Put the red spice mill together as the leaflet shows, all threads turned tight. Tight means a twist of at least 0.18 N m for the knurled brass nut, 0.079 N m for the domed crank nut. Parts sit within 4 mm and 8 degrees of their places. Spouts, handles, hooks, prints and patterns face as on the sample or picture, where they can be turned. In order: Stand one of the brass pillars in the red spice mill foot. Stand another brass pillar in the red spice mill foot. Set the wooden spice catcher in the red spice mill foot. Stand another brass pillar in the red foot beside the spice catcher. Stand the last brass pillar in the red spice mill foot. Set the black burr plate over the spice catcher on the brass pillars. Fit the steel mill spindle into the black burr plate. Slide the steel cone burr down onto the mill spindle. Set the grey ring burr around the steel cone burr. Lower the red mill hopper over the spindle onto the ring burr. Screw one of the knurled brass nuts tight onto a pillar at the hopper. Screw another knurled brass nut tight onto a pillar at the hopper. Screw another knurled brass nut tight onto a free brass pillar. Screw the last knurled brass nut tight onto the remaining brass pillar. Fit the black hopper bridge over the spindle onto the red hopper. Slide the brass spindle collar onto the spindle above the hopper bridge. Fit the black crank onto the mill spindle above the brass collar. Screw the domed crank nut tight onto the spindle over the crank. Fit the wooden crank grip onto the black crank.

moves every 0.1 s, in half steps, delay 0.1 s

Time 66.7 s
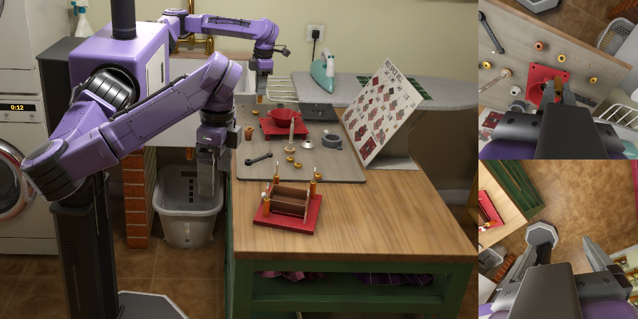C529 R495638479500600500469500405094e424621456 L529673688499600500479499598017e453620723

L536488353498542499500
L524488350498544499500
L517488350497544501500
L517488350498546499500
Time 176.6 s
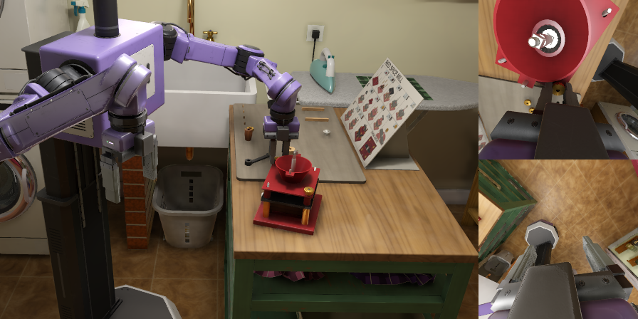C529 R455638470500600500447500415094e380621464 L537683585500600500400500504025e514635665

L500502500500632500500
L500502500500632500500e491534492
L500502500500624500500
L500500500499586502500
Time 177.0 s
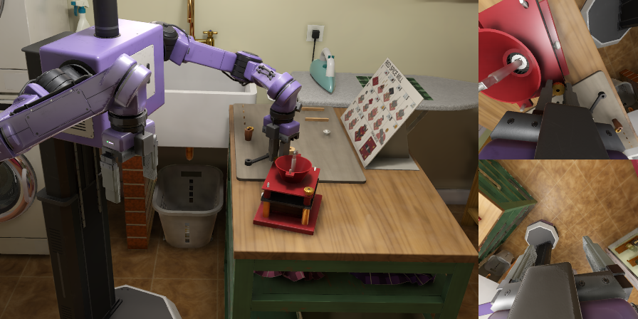C529 R455638470500600500447500415094e381621464 L537683585500600500436500577025e513640664

hold
L500500500500512500500
hold
hold
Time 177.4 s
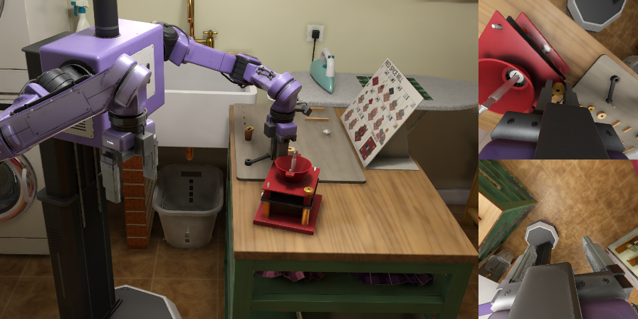C529 R455638470500600500447500415094e381621464 L537683585500600500460500592025e512642664

L500502500500500500510
L500502500500500500503
L503502499
L516500501
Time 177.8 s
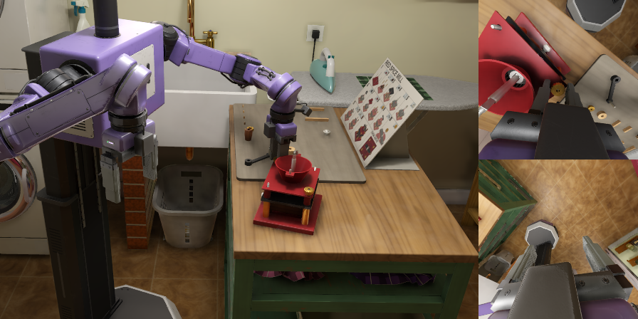C529 R455638470500600500447500415094e381621464 L537683585500600500460500592027e512642664

L527498503e499506494
L521498512
L504498512
L468500498
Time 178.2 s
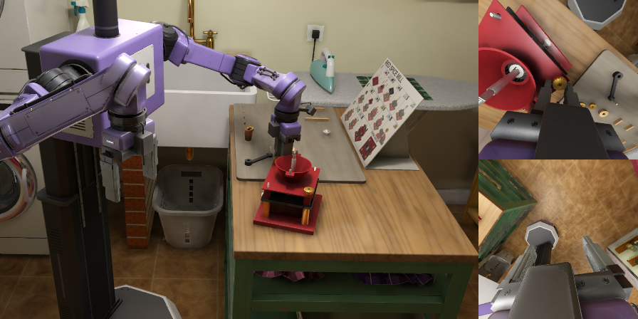C529 R455638470500600500447500415094e381621464 L540683586500600500460500592028e512643663

L442500483
L447500474
L480498479
L531498501e501504488
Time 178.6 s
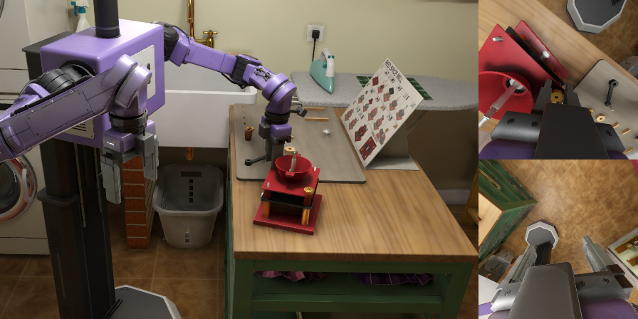C529 R455638470500600500447500415094e380621464 L533683583500600500460500592028e512643664

L566502523e498506499
L564502531e495506511
L523504523
L468502498
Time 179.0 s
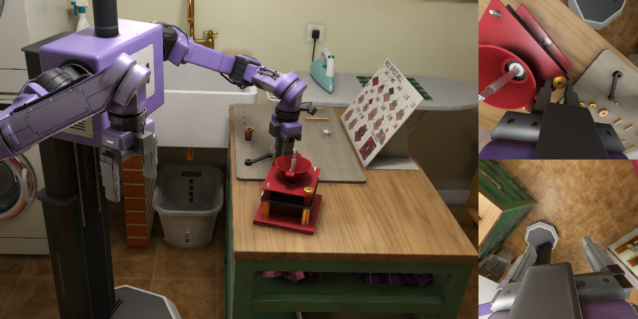C529 R455638470500600500447500415094e381621464 L540683586499600500460500592027e512643663

L438502480
L441500473
L478498478
L531498501e501506488
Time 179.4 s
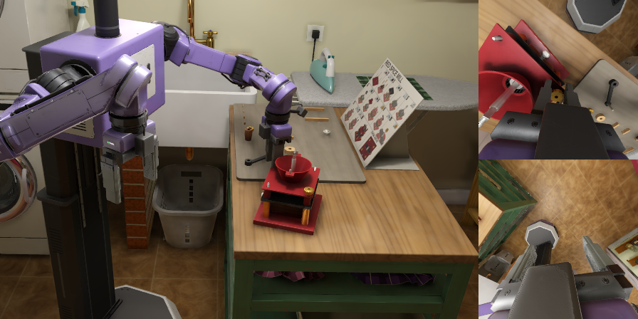C529 R455638470500600500447500415094e380621464 L533683583500600500460500592028e512643663

L565502522
L562502530
L523504523
L469502499
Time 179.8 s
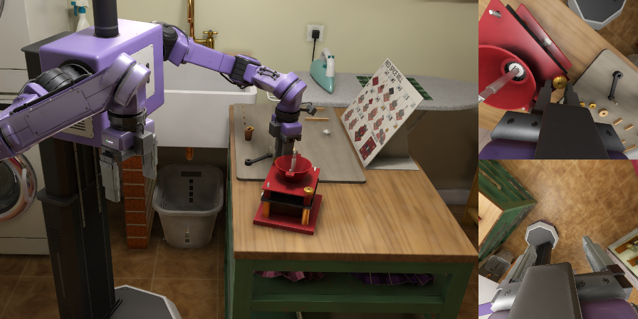C529 R455638470500600500447500415094e381621464 L540683586499600500460500592027e512643663

L438500480e499502502
L440500471e502504482
L477498477
L531498501
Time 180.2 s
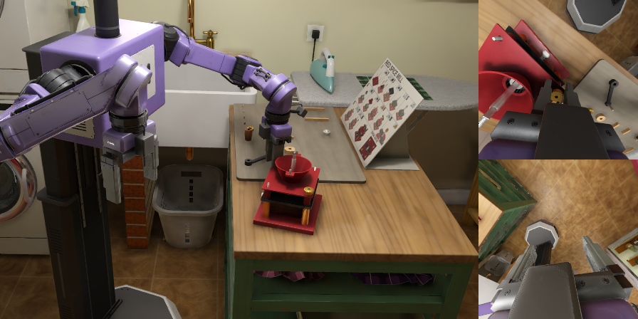C529 R455638470500600500447500415094e380621464 L533684583500600500460500592028e512643663

L565502522
L562502530
L525502524e495504518
L471502500e495508511
